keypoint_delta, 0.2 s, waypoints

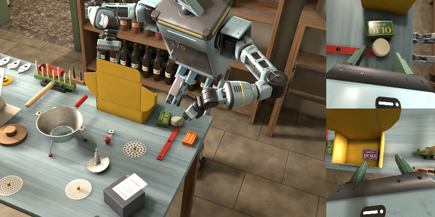R -226 1085 1646, -6 82 -56, -99 1 12, 79. L 147 1210 1407, -51 81 28, 49 0 87, 82. Base. Camera 1265, 3 64 77, 100 -5 0

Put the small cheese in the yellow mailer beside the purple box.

R500500500 L490512507500500500500499500 B500500500
